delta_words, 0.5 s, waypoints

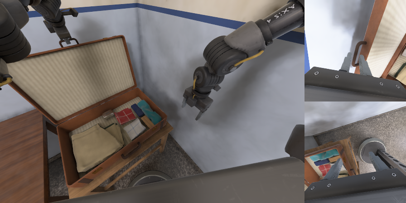R 193 416 299, -1 100 -1, 56 0 -83, 81. L -466 190 617, -41 74 54, 45 68 -58, 24. Base. Head -9 49. Camera 752, 0 75 66, 100 0 0

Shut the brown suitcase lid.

R right 0 L left 8 down 15 away 11 tipaway 0 B500500500
